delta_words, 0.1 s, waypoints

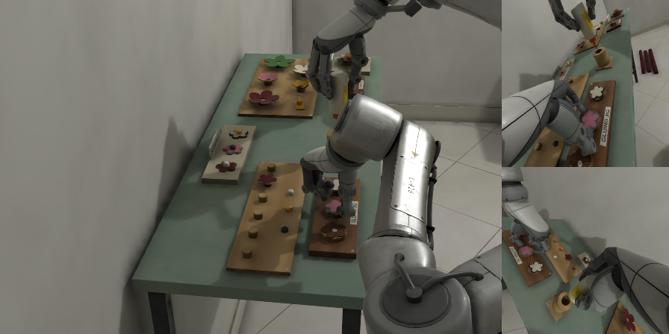R 142 493 1117, 0 100 0, -97 0 -26, 28, tips 15 27 134, 25 70 136, 6 72 135, -11 64 131. L 112 619 913, 4 100 2, 47 0 -88, 21, tips 16 -25 122, 17 -77 123, 7 -47 79, -11 -43 70. Camera 645, -2 51 86, 100 5 0

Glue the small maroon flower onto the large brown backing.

R right 0 tipaway 0 close 14t502509498i499493498m500498500r500500500 L left 12 up 21 away 10 tipaway 1 ccw 6 open 1t500500500i499499500m500500501r500500500
